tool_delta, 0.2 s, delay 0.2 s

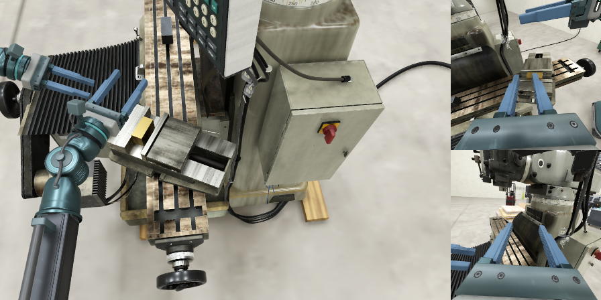R -188 592 510, 36 1 93, 93 0 -36, 58. L -317 679 552, 93 37 -8, -12 10 -99, 28. Camera 898, 4 87 49, 100 -5 0

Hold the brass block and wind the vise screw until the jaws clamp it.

R459500501500500500500 L462505515500500500500
